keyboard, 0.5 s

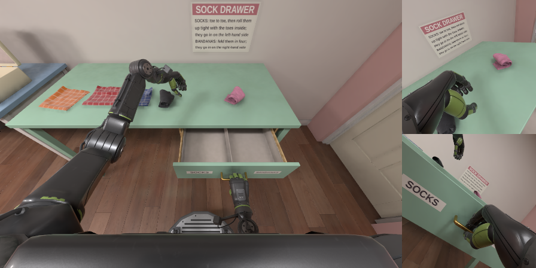R 145 649 225, 0 77 64, -1 -64 77, 1, tips 15 39 123, 18 55 125, 5 55 126, -12 58 121, -28 53 109. L -96 402 586, 37 93 4, -36 18 -92, 29, tips 15 -25 124, 21 -69 125, 4 -69 126, -13 -70 122, -28 -71 109. Base. Head 0 52. Camera 721, 0 79 61, 100 0 0

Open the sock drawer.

R> a1 s13 x1
